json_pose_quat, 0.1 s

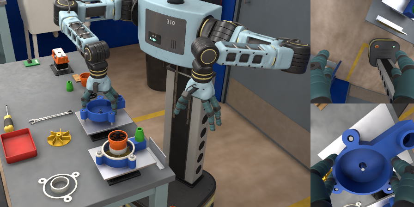R 439 -36 951, -1 0 -100, -52 86 0, 83, tips 19 -49 131, 19 50 132, -19 57 132, -19 -55 132. L 372 334 1045, 0 0 -100, 0 -100 0, 112, tips 19 66 131, 19 -66 131, -19 -66 131, -19 66 131. Base. Camera 1185 794 1682, -67 -51 -54, -63 78 3
{"right": {"position": [0.439, -0.036, 0.951], "rotation": [0.004, 0.269, -0.963, 0.001], "gripper": 0.083, "thumb": [0.019, -0.049, 0.131], "index": [0.019, 0.050, 0.132], "middle": [-0.019, 0.057, 0.132], "ring": [-0.019, -0.055, 0.132]}, "left": {"position": [0.372, 0.334, 1.045], "rotation": [0.001, 1.000, 0.001, -0.001], "gripper": 0.112, "thumb": [0.019, 0.066, 0.131], "index": [0.019, -0.066, 0.131], "middle": [-0.019, -0.066, 0.131], "ring": [-0.019, 0.066, 0.131]}, "base": [0.000, 0.000, 0.000]}

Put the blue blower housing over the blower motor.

{"right": {"position": [0.439, -0.036, 0.945], "rotation": [0.004, 0.268, -0.963, 0.001], "gripper": 0.069, "thumb": [0.019, -0.020, 0.128], "index": [0.020, 0.005, 0.125], "middle": [-0.018, 0.013, 0.130], "ring": [-0.018, -0.013, 0.130]}, "left": {"rotation": [0.000, 1.000, 0.001, -0.001]}}
